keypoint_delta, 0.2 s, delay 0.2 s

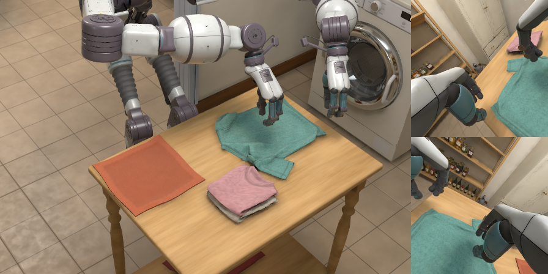R 229 1163 1425, -1 100 -1, 45 0 -90, 26, tips 21 35 153, 30 81 155, 6 82 154. L 441 1170 1476, 0 100 -6, -17 6 98, 26, tips 21 -34 153, 30 -81 155, 6 -81 155. Base. Camera 2073, 2 66 75, 100 -3 0

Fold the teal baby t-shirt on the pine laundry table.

R512512445495499500511499499t500500500i500500500m500500500 L493514490497498503504501513t500500500i500500500m500500500
